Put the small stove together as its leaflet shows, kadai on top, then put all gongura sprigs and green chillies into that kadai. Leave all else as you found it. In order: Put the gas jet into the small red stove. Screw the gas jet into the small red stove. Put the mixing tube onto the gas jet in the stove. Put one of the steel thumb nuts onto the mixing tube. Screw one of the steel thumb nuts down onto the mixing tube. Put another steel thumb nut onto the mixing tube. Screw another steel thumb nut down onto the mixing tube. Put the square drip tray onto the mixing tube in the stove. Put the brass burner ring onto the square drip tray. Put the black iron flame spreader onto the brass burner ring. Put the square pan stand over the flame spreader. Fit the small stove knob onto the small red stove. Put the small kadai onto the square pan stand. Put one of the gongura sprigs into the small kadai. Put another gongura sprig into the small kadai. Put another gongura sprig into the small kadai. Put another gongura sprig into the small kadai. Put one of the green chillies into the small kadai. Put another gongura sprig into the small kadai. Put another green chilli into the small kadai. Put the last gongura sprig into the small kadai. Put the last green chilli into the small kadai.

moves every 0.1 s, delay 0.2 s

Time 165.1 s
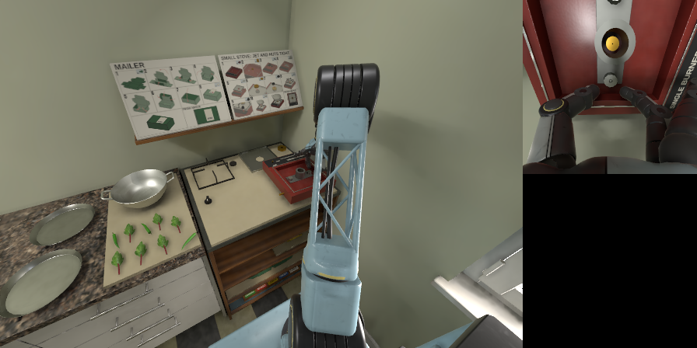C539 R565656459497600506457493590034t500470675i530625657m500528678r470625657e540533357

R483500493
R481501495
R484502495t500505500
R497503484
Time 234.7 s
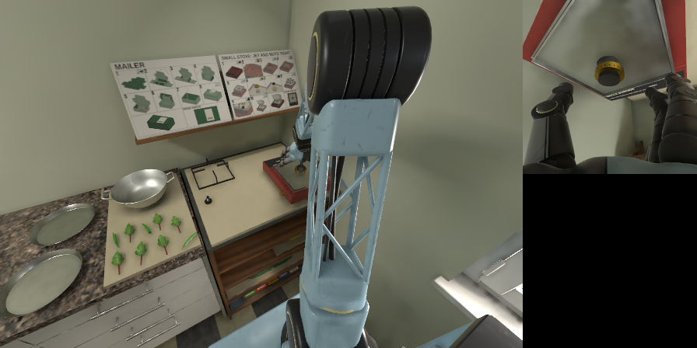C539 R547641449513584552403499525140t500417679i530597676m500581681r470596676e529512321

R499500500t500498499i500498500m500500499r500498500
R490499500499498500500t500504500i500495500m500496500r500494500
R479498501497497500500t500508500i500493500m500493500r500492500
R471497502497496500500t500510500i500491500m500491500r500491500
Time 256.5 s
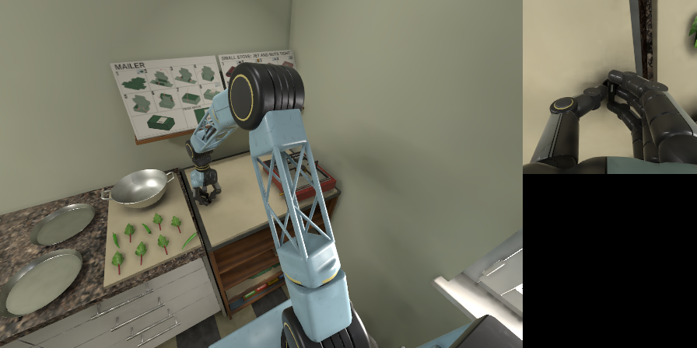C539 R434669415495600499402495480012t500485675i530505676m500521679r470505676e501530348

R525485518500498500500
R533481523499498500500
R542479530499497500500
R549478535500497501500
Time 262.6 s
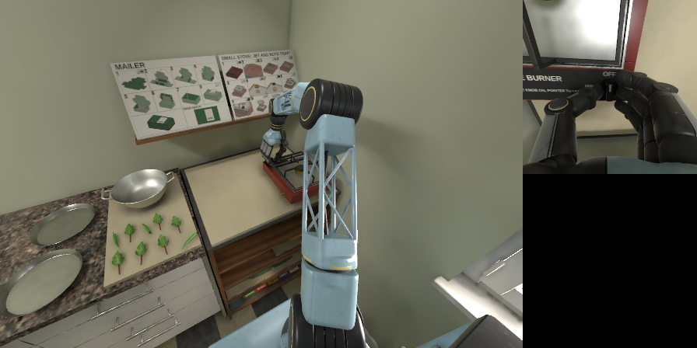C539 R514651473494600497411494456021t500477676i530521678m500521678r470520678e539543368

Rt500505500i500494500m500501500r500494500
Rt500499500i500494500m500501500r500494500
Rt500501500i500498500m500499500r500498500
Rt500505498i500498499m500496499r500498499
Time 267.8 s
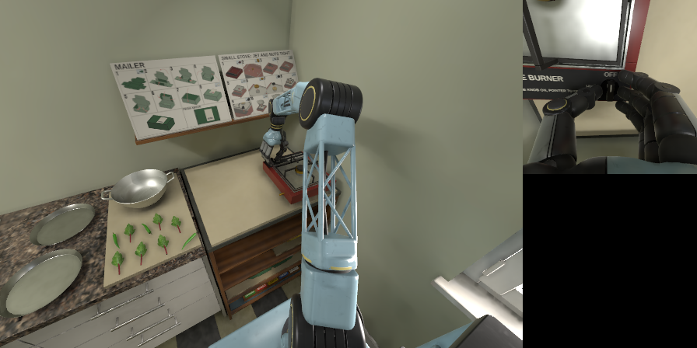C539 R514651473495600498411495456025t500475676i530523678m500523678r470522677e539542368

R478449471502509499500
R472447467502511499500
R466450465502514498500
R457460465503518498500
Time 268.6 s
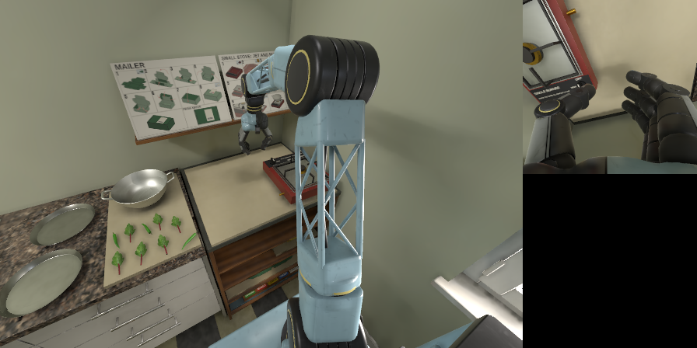C539 R488618448501600509400501494049t500463676i530535678m500535678r470535678e526520338

R442499472507525501500
R443500472507525501500
R443500472508524501500
R442501473508524502500
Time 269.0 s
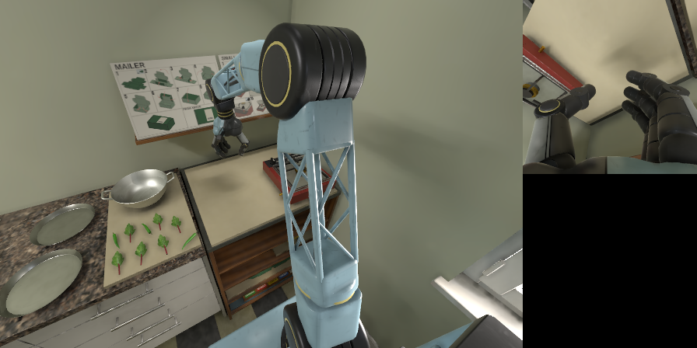C539 R464617436505598518405500530049t500463676i530535678m500535678r470535678e516516328

R442500473508524503500
R442500472509524504500
R442501472509524504500
R443501472509524504500
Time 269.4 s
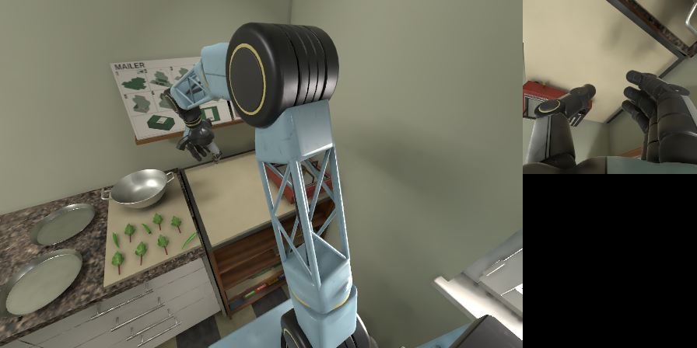C539 R440617425510596526421492561049t500463676i530535678m500535678r470535678e505516322

R442500472510524505500
R441501472510524506500
R439502471511524506500
R438506473511524506500
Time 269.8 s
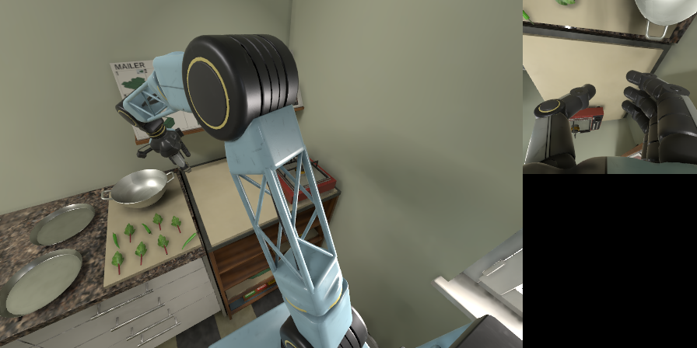C539 R415617413515592535448477582049t500463676i530535678m500535678r470535678e492518319

R436513474511522507500
R437520478511521507500e452526498
R439527482511519507500
R441532486510517507500
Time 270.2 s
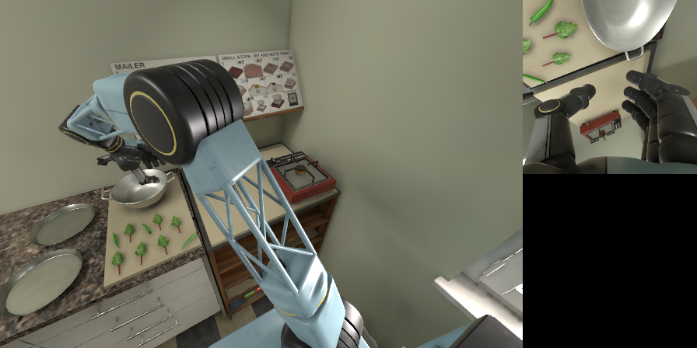C539 R389620402519588543480460590049t500463676i530535678m500535678r470535678e474525316

R443535487509516507500
R444536488509515507500
R447535489509514507500
R449533489509513507500
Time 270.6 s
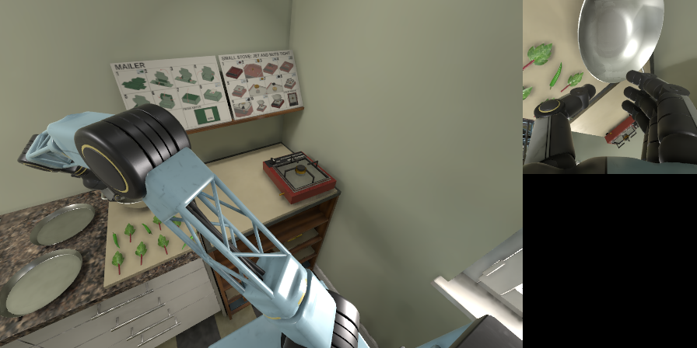C539 R365633396523584549508448585049t500463676i530535678m500535678r470535678e452540316

R455529490509511507500
R462525492507509506500
R473517494505506504500
R487508499503503502500
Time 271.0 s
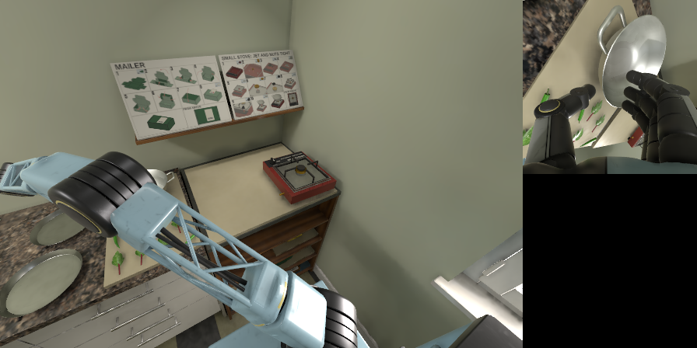C539 R345646391526580555528440575049t500463676i530535678m500535678r470535678e433560313

hold
hold
hold
R506508504t500503500i500497500m500497500r500498500
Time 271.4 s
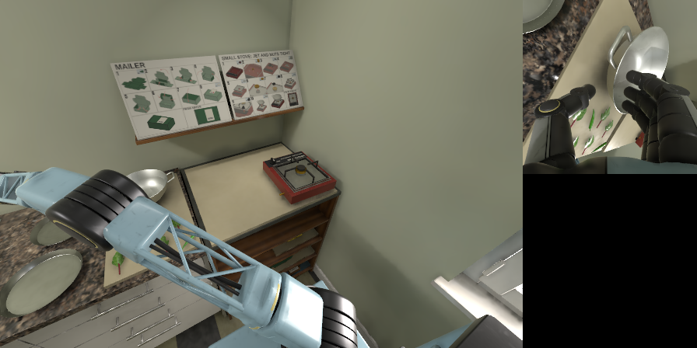C539 R339650390526578556533438571049t500463676i530535678m500535678r470535678e426570311

R511515509499499500500t500505500i500495500m500494500r500494500
R512518513i500495500m500495500r500491500
R509518512t500505500i500495500m500495500r500496500
R507518512t500505500i500495500m500496500r500496500
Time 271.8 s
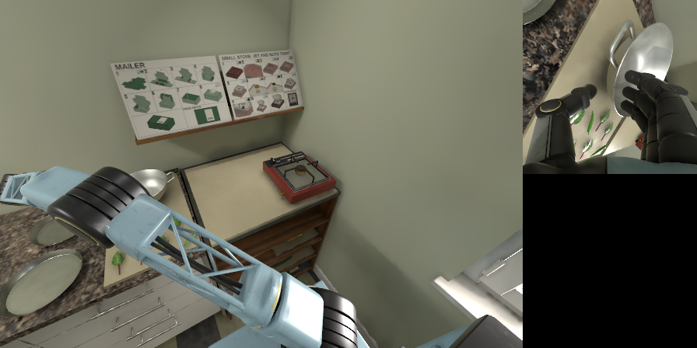C539 R342654393526579556532438572042t500466676i530532678m500531678r470531678e427568312

R507516512t500505500i500495500m500496500
R504509508t500505499i500497500r500497500
Rt500501500i500499500m500499500r500500501
Rt500503500i500498500m500499500r500499500
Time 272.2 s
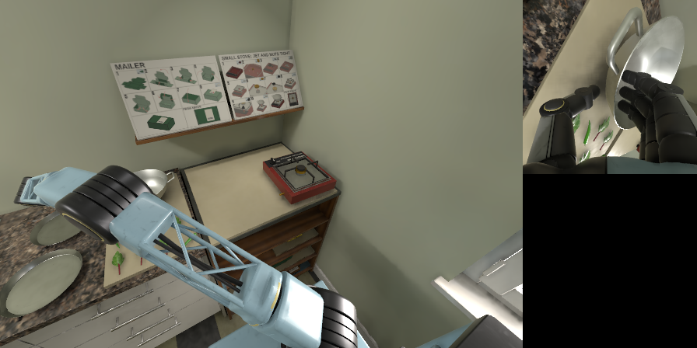C539 R345661398526579556532439572032t500471676i530526678m500527678r470526678e428570315

Rt500508498i500495499m500496499r500496499
Rt500502500i500497500m500498500r500497500
Rt500503500i500495500m500496500r500496500
Rt500502502m500497501r500497501
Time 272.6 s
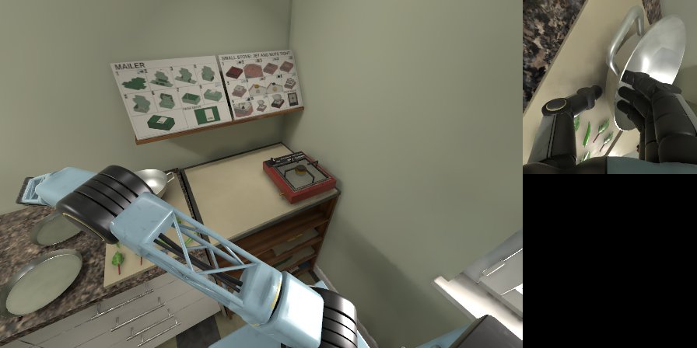C539 R345661398525579556532439572025t500476675i530523678m500524677r470524677e428570315

Rt500503501i500495500m500496500r500496500
Rt500504500i500495500m500496500r500495500
Rt500505500i500495500m500495500r500495500
Rt500505500i500495500m500496500r500495500
Rt500505500i500495500m500495500r500495500
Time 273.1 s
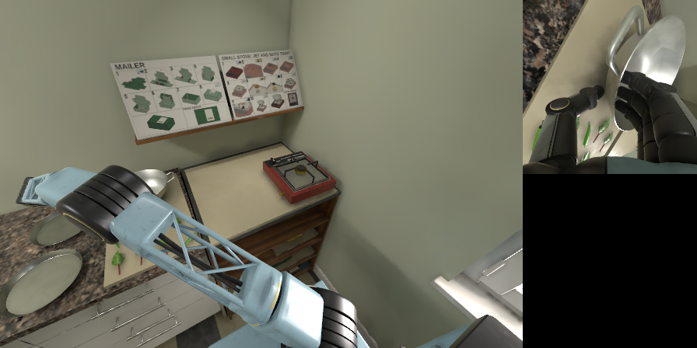C539 R345661398525579556532439572018t500479676i530518678m500520678r470519678e428570315

Rt500505500i500495500m500495500r500495500
Rt500505500i500495500m500495500r500495500
Rt500499500i500500499m500495500r500499500
Ri500501499m500495500
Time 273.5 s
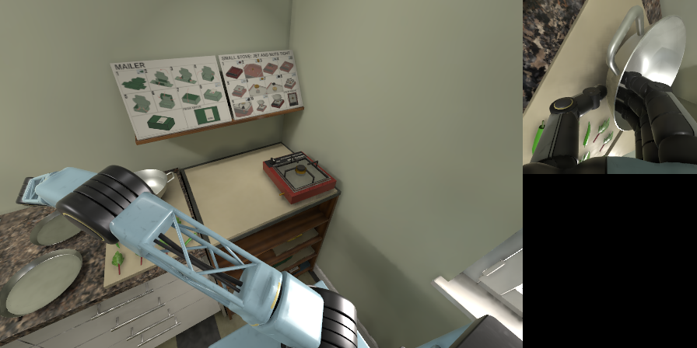C539 R345661398525579556532439572007t500484676i530513678m500514678r470514678e428570315

Rt500499499m500495500r500500499
Rt500511496i500493498m500497498r500494498
Rt500520492i500488496m500494496r500489496
Rt500525489i500486495m500491495r500486495
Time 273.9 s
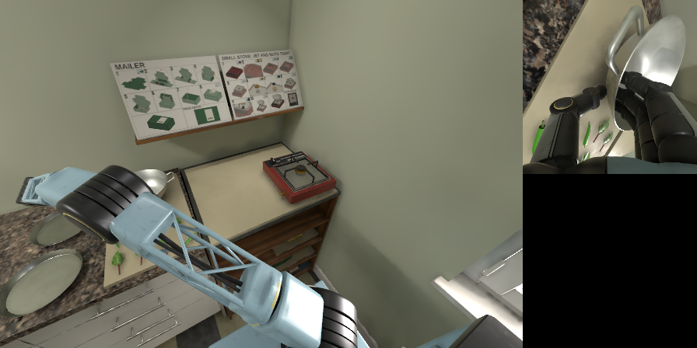C539 R345661398525579556532439572002t500483676i530513678m500508678r470513678e428570315

Rt500523489
Rm500490495r500486494
Ri500486494
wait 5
R501498500
Rm500491496
hold
hold
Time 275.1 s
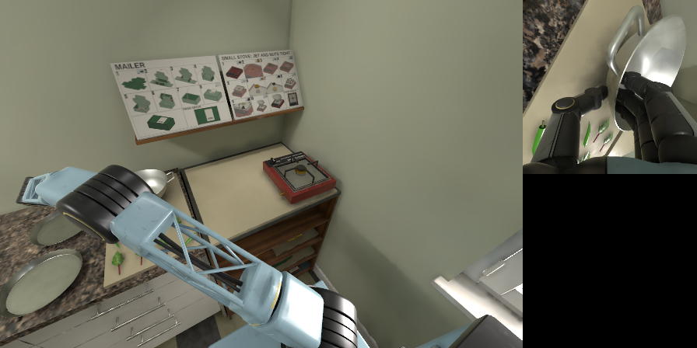C539 R345661398525579556532439572000t500487675i530511678m500508677r470512678e428569315

R500498500502500499500
R500495499504500499500
R500494498506500498500
R500491498507500497500e496503492
R499489499509500496500
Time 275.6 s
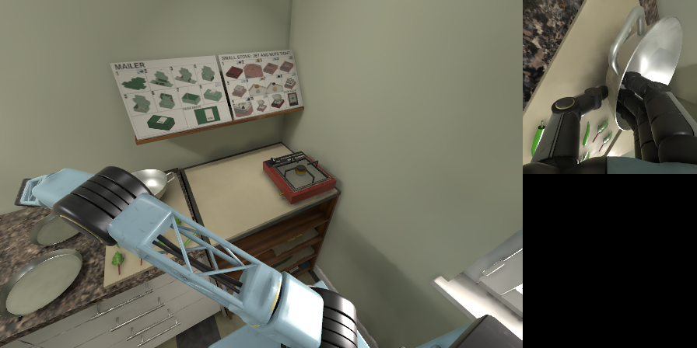C539 R345660398526577558532436570000t500487675i530512678m500508677r470512678e428569314

R499487498510500495500
R500487497511500495500
R502487498512500495500t500520490i500483492r500483492
R509484500511500495500
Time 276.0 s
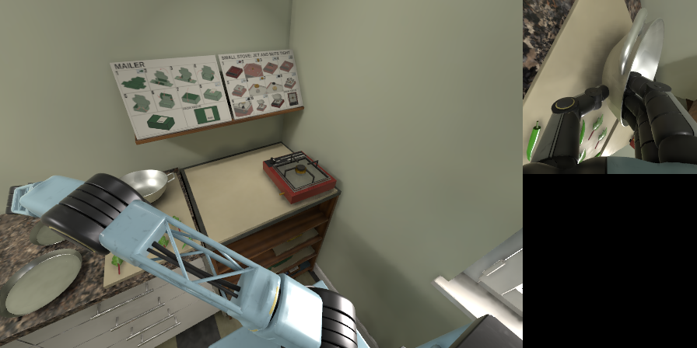C539 R345655397530568567528427562000t500488675i530513679m500510678r470514679e426570310

R519480501509500495500
R532477504506501497500
R543476506
R549478506
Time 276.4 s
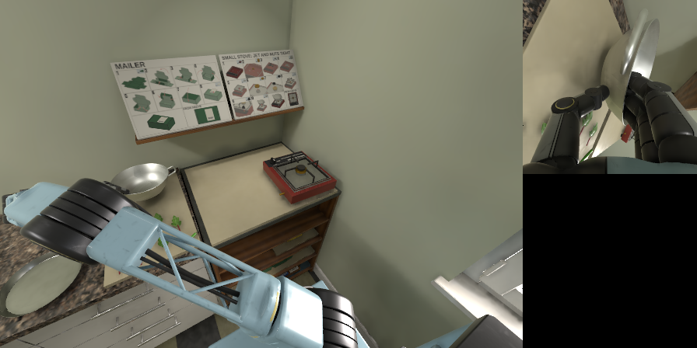C539 R349650397533559574524419554000t500488674i530513679m500510678r470515679e425568304

R551479507
R554481508501502499500e531462496
R559482508e533463497
R562483509501502499500t500519492i500482492r500481491e534464496
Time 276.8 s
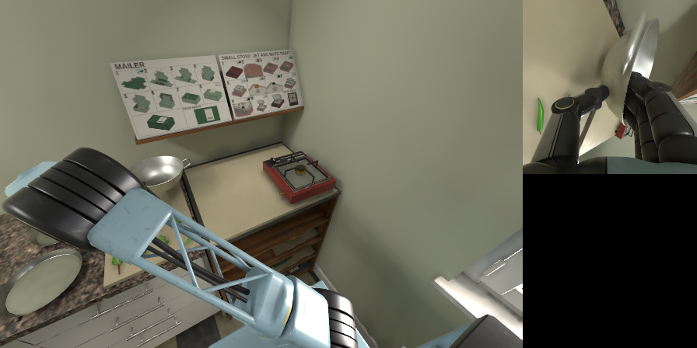C539 R370640401534557575524418552000t500488674i530514679m500510678r470515679e436551300

R562484508e534467495
R561485508501502499500e535470496
R562485509
R562485509501502499500
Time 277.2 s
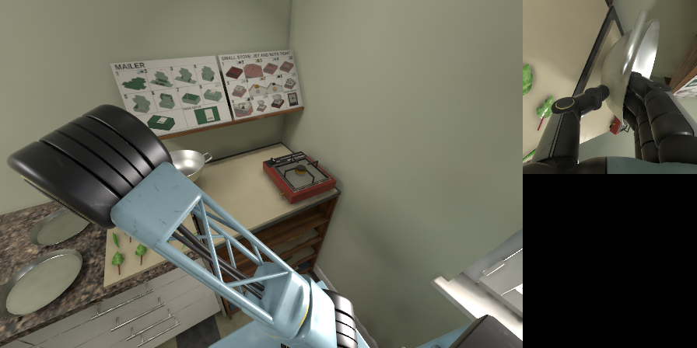C539 R393635404535557574525418552000t500488674i530513679m500510678r470515679e452536299

R562485509
R562486508501502499500
R562486508t500518492i500481491
R562487508502502499500
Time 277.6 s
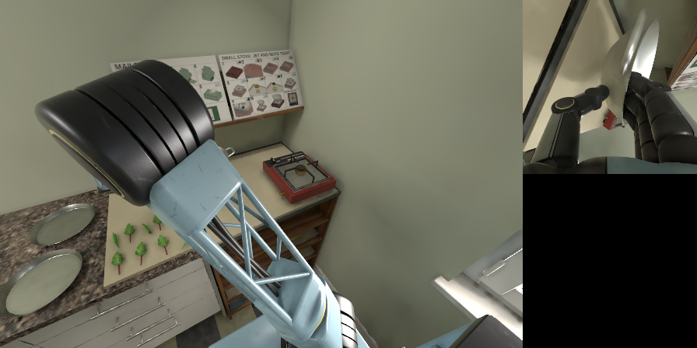C539 R422629409536557574525418551000t500488675i530513679m500510678r470515679e468524297

R562489509
R562491509501502499500
R561493509
R559495508
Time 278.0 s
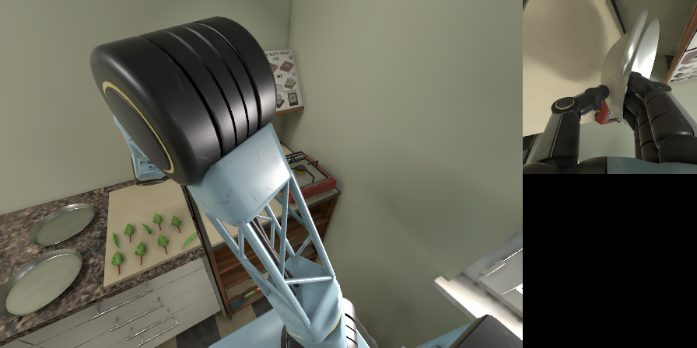C539 R448624413537557573526418551000t500487675i530513679m500510678r470515679e484515296

R559496507
R559497507502501499500
R559499508r500480490
R558500508501501499500
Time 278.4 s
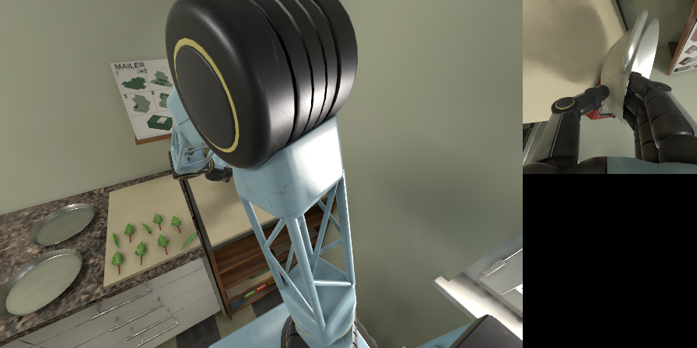C539 R473622416538557573527418551000t500487675i530513679m500510678r470514679e499510295

R558500508501501499500
R559500507
R558501507
R558501507502501499500
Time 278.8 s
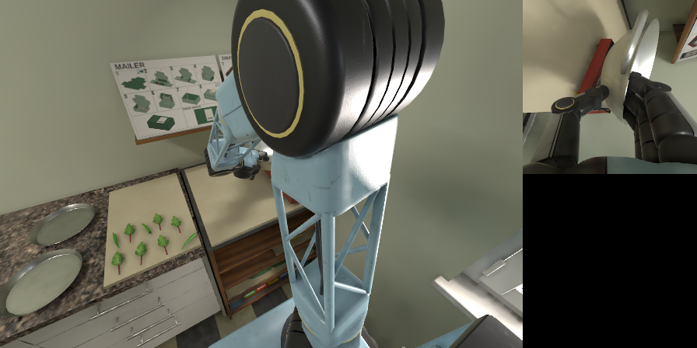C539 R498623420539557572527418551000t500487675i530513679m500510678r470514679e511507294

R557500508t500517493i500480490
R551500506501501499500
R543500505
R533499504
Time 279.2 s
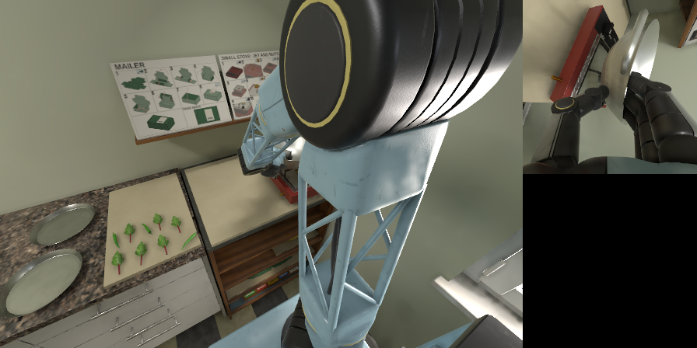C539 R522624424539557572527418550000t500487675i530513679m500510678r470514679e520506293

R523499503
R511499501
R504498500
R500498500
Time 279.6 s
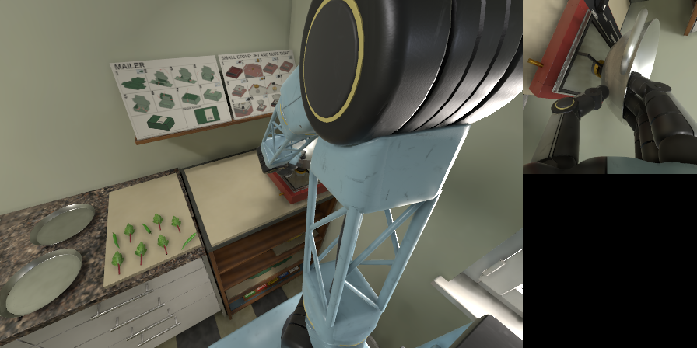C539 R534625425539558572528418550000t500487675i530513679m500510678r470514679e523506293

R500498500502501499500
hold
R499498499502500498500m500490496r500480490
hold
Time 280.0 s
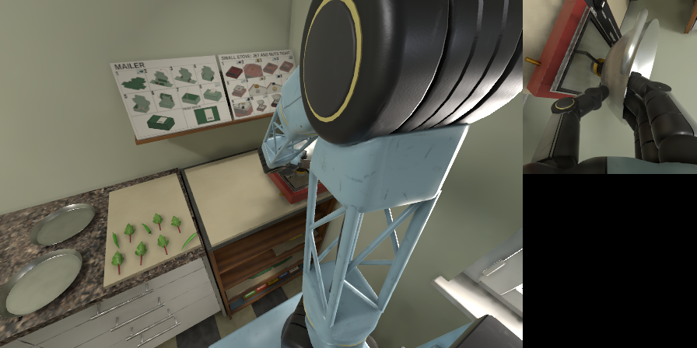C539 R535624425540557572528418550000t500487675i530513679m500510678r470514679e523506293

R500499500502500499500
hold
hold
R500506499503500499500t500516494i500479489r500479490
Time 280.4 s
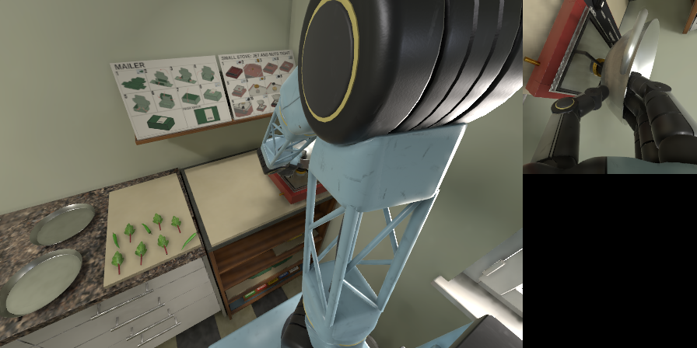C539 R535624425540556572527417549000t500487675i530513679m500510678r470514679e523506293

R500513498
R499515498503500498500
R499511499
R500506499501500500500
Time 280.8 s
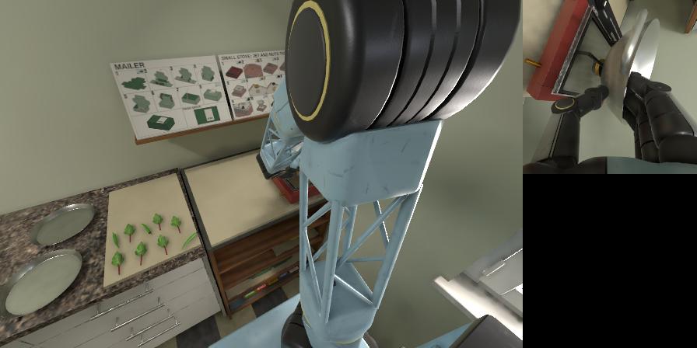C539 R535627425540555573527417548000t500487675i530513679m500510678r470514679e520506295

R500504500498500501500
R501501500495500503500
R501499500493500504500
R501499500493500504500
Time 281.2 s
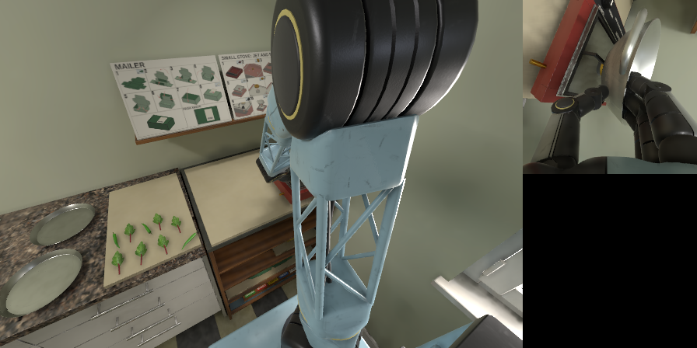C539 R535631425540557572528418550000t500487675i530513679m500510678r470514679e517507298

R500499500495500503500
hold
Rm500493497r500481490
R500500500500500500500
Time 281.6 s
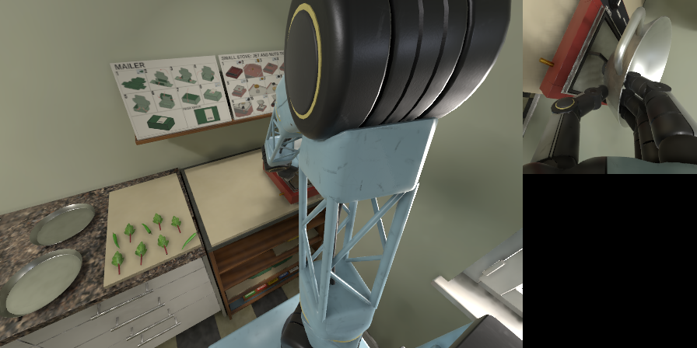C539 R535631425537566566532425557000t500486675i530511678m500508678r470513679e520507296

hold
R500499500
hold
R500500501499500500500t500513495i500486493m500495498r500486493
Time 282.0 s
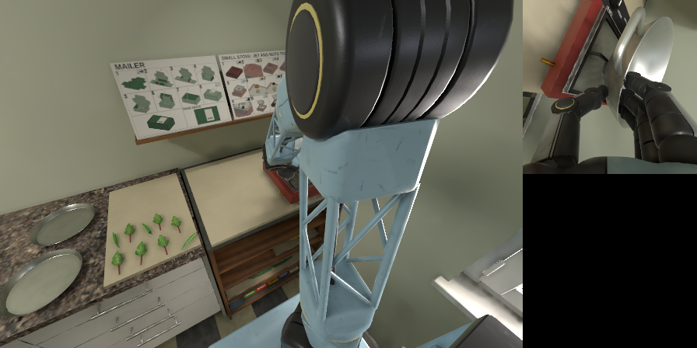C539 R535632425536566566533425558000t500486675i530511678m500508678r470512678e520507296

Rt500505498i500495498m500498499r500495498
Rt500499500i500501500m500501500r500501500
hold
Rt500499500
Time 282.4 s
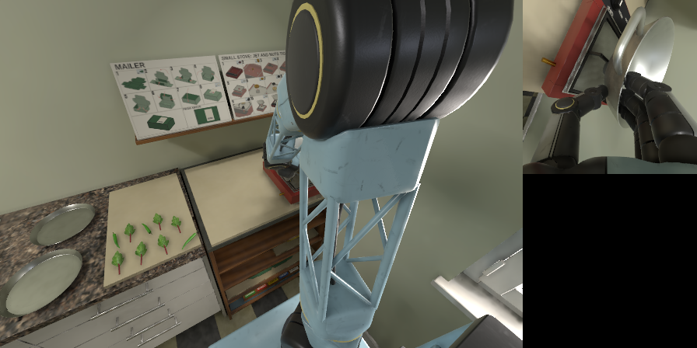C539 R535631425536567565533426559000t500486675i530512678m500509678r470513678e520507296

Rt500498500i500500499m500500499r500500499
Rt500496500i500502499m500503499r500502499
Rt500492500i500506499m500509499r500506499
Rt500490500i500510499m500515500r500509499
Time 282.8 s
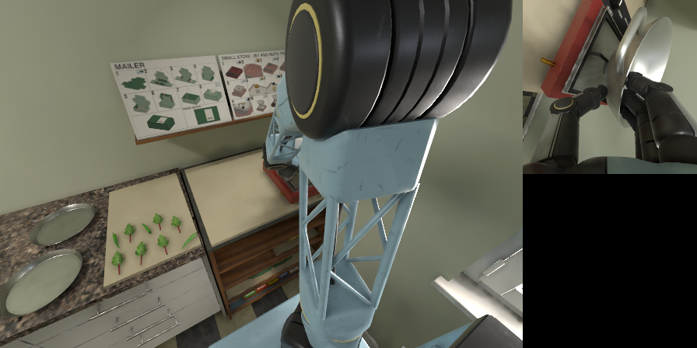C539 R535631425536567565533426558003t500484675i530515678m500511678r470516679e520507296

Rt500489501i500512500m500514501r500511500
Rt500488500i500511501m500512501r500510500
Rt500492500
hold
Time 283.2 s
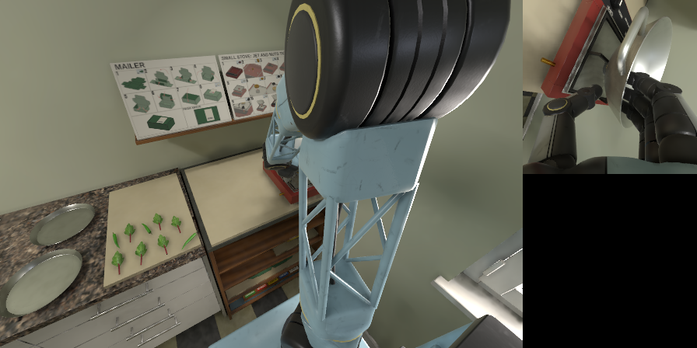C539 R535632425536567565533426558025t500475676i530524677m500524678r470524678e520507296

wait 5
R500501500
hold
hold
hold
